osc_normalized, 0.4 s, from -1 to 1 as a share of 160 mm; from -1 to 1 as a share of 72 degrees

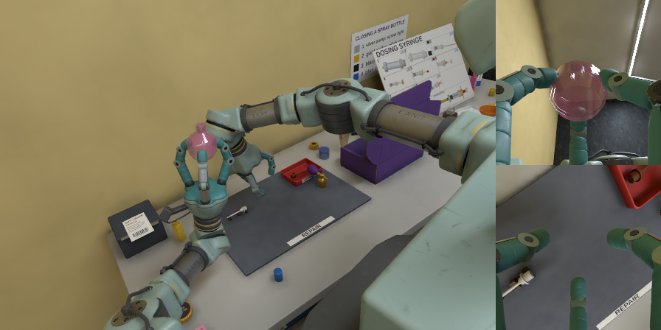R 642 -202 81, 0 -38 -92, -94 -31 13, 62, tips 0 -39 146, 34 20 147, -34 19 147. L 518 16 347, -5 -14 99, -82 58 4, 43, tips 0 29 146, 26 -15 146, -25 -15 146. Base. Camera 20 278 668, 67 -48 -56, -65 -75 -14

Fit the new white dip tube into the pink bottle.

[0.021, 0.324, -0.001, 0.208, -0.003, 0.017, 0.13, 0.000, 0.000, 0.000, 0.000, 0.000, 0.000, 0.000, 0.000, 0.000, 0.040, 0.012, -0.016, -0.089, 0.073, -0.050, 0.61, 0.000, 0.000, 0.000, 0.000, 0.000, 0.000, 0.000, 0.000, 0.000, 0.000, 0.000, 0.000]
